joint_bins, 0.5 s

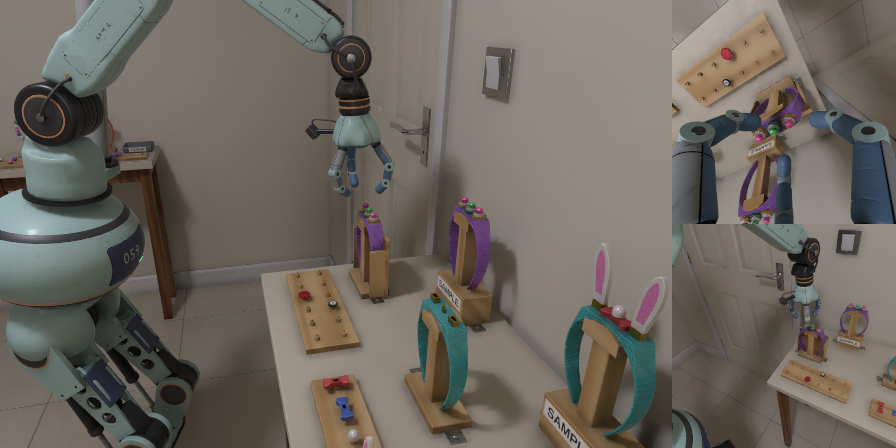R joints -3 31 87 -1 50 -45, 558 25 212, 7 0 -100, 67 74 5, 61, tips 0 -37 140, 34 20 143, -34 20 143. Torso joints 279. Base. Camera 596 -917 526, -8 92 -39, 100 9 -1

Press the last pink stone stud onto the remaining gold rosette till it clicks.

136 66 218 132 51 118 123 128 127 128 128 128 128 128 128 128 128 128 128 128
